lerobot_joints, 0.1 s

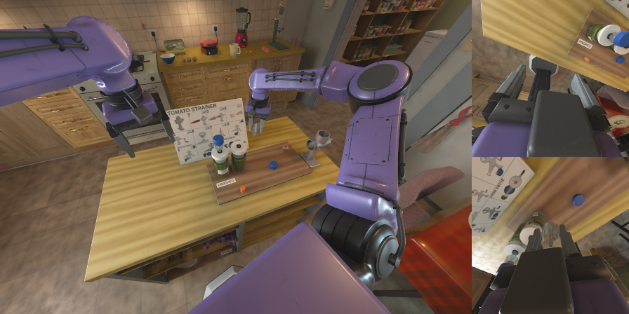R joints 140 47 21 83 -29 -84 78, 544 -425 261, 0 -1 -100, -70 -71 0, 37. L joints 150 -5 41 73 14 -97 71, 489 -14 425, 0 0 -100, 0 -100 0, 94. Torso joints 826. Base. Camera 116 -42 719, 55 -35 -76, -54 -84 0
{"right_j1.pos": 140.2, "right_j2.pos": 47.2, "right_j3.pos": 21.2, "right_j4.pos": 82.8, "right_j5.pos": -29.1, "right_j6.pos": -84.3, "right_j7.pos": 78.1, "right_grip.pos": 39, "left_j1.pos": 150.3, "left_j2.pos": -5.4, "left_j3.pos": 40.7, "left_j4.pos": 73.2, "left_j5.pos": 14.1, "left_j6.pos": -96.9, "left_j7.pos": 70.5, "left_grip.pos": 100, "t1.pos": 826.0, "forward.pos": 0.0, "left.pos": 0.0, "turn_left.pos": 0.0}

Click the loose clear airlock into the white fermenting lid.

{"right_j1.pos": 139.2, "right_j2.pos": 41.4, "right_j3.pos": 24.2, "right_j4.pos": 86.2, "right_j5.pos": -27.2, "right_j6.pos": -82.2, "right_j7.pos": 84.3, "right_grip.pos": 0, "left_j1.pos": 150.3, "left_j2.pos": -5.4, "left_j3.pos": 40.7, "left_j4.pos": 73.2, "left_j5.pos": 14.1, "left_j6.pos": -96.8, "left_j7.pos": 70.5, "left_grip.pos": 100, "t1.pos": 826.0, "forward.pos": 0.1, "left.pos": 0.0, "turn_left.pos": 0.0}
